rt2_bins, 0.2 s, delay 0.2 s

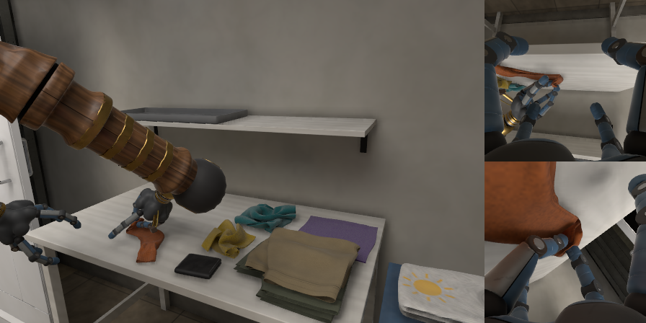R 690 110 41, 4 74 -67, 3 67 74, 1, tips 0 -7 180, 116 0 177, 1 13 181, -115 0 177. L 437 201 78, 69 -14 -71, -40 75 -54, 140, tips 0 80 179, 80 0 179, 0 -80 179, -80 0 179. Base. Camera -96 -758 545, 85 46 -25, 47 -88 -3

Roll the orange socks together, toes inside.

0 127 129 128 128 128 128 255 128 122 131 133 128 125 127 134 131 122 128 125 128 128 128 128 128 128 72 128 128 128 128 128 128 128 128 128 128 128 128 128 128 128
